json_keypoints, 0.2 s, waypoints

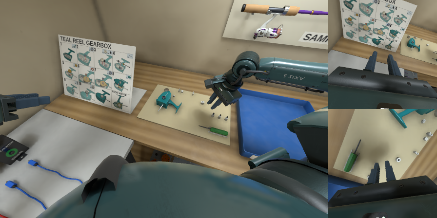R 380 -354 84, 20 8 -98, 98 6 20, 17. L 448 208 242, 67 -48 -57, -58 -81 0, 30. Base. Head -20 49. Camera 103 -27 475, 62 -23 -75, -35 -94 0
{"right": {"points": [355.7, -364.0, 200.8, 361.5, -355.0, 79.9, 397.6, -352.6, 87.4]}, "left": {"points": [368.2, 265.5, 310.2, 433.4, 187.6, 241.7, 462.8, 228.4, 241.7]}, "base": [0.0, 0.0, 0.000], "head": [-0.354, 0.848]}

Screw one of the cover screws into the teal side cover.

{"right": {"points": [334.8, -400.4, 197.1, 325.8, -403.9, 76.2, 358.4, -390.1, 78.6]}, "base": [0.0, -0.1, 0.000]}
